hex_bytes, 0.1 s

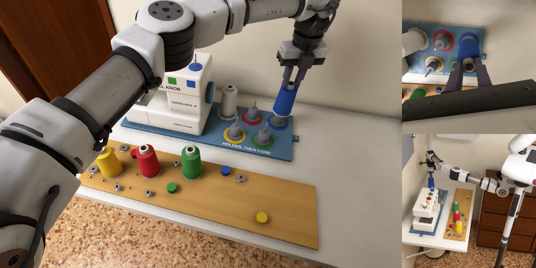R 258 411 543, 0 100 0, 100 0 3, 24. Base. Camera 588, -1 76 65, 100 1 0

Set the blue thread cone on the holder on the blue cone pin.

80180184B800800800D31800800800
